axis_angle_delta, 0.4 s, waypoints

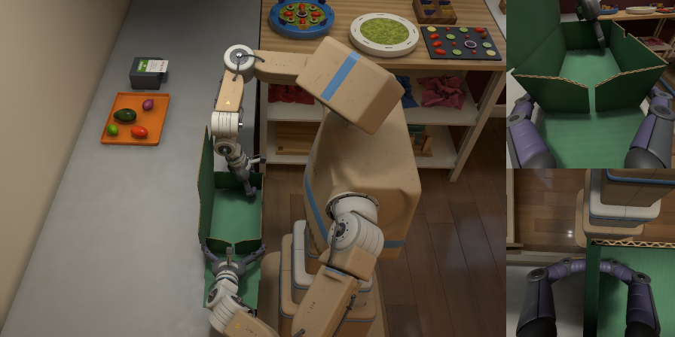R 268 -116 9, -37 -1 -93, -2 100 0, 4, tips 0 -11 128, 0 10 129. L 321 114 34, -2 -94 -35, -100 3 0, 126, tips 0 89 136, 0 -87 137. Base. Camera 225 843 1219, 3 -65 -76, -100 -5 0

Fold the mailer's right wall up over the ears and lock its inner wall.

right position: -0.2 0.0 0.1; rotation: 0.31 0.95 -0.02 1.1; gripper: 0.0; thumb: 0.0 1.2 -0.8; index: 0.0 -2.1 -1.4
left position: 0.0 0.0 0.0; rotation: 0.57 -0.82 0.01 0.1; thumb: 0.0 -0.4 0.2; index: 0.0 0.3 0.2
base: 0.0 0.0 0.0
